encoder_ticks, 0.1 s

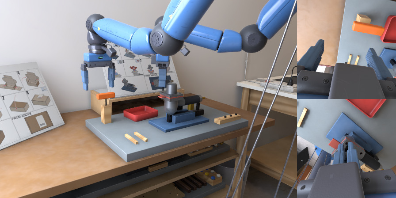R joints -39 29 74 0 -103 -9, 490 112 204, 0 0 -100, 74 -67 0, 9. L joints 14 29 74 0 -103 -16, 589 343 203, 0 0 -100, -3 -100 0, 94. Torso joints 845. Base. Camera -311 746 419, 79 -56 -27, -57 -82 2
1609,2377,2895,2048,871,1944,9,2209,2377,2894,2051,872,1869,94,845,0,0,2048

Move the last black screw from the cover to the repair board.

1613,2371,2955,2049,823,1968,0,2209,2377,2893,2051,872,1869,94,845,0,0,2048
